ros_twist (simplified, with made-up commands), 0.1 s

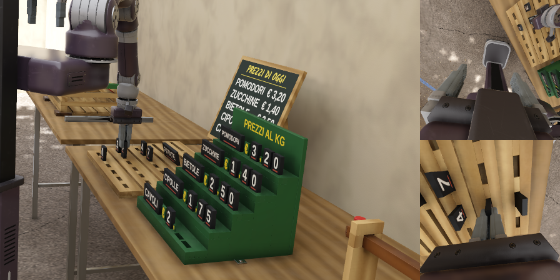R 477 -65 74, 1 1 -100, -70 71 0, 9. L 318 147 454, 0 0 -100, 0 -100 0, 94. Base. Camera -1201 -1001 545, 91 34 -22, 37 -92 9

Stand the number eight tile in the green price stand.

right_twist: {linear: {x: -0.056, y: -0.063, z: 0.184}, angular: {x: 0.00, y: 0.00, z: 0.00}}
right_gripper: {position: 0.000}
left_twist: {linear: {x: 0.000, y: 0.000, z: 0.000}, angular: {x: 0.00, y: 0.00, z: 0.00}}
left_gripper: {position: 0.094}
cmd_vel: {linear: {x: 0.000, y: 0.000}, angular: {z: 0.00}}
